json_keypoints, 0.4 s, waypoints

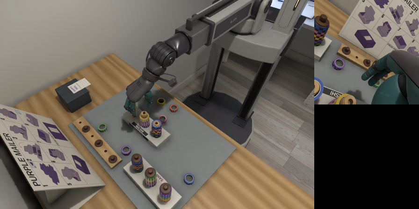R 719 -83 147, 0 0 -100, 94 -34 0, 53, tips 15 12 122, 24 80 123, 6 80 124, -8 29 69, -18 31 62. Base. Camera 1087 303 805, -49 -41 -77, -62 78 -1
{"arm": {"points": [718.9, -82.5, 266.7, 684.4, -70.3, 146.8, 753.1, -94.8, 146.7], "thumb": [15.2, 11.6, 122.3], "index": [23.8, 79.5, 123.1], "middle": [6.0, 79.5, 123.5], "ring": [-7.7, 28.5, 69.4], "little": [-17.8, 30.8, 62.5]}, "base": [0.0, 0.0, 0.000]}

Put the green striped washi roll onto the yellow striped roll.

{"arm": {"points": [767.5, -141.7, 268.5, 744.7, -113.8, 148.5, 790.4, -169.9, 148.6], "thumb": [15.1, 13.6, 122.3], "index": [23.8, 80.7, 123.0], "middle": [5.9, 80.4, 123.5], "ring": [-8.5, 30.7, 77.1], "little": [-17.9, 31.6, 67.8]}, "base": [-0.1, 0.1, 0.000]}
